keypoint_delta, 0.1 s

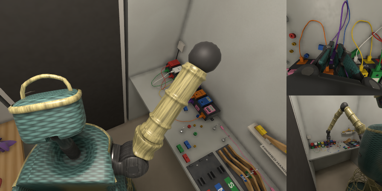R 351 1047 771, 0 100 0, -16 0 99, 13. Base. Camera 1180, 5 81 58, 100 -6 0

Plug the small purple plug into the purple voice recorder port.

R510504530501499515500499488 B500500500
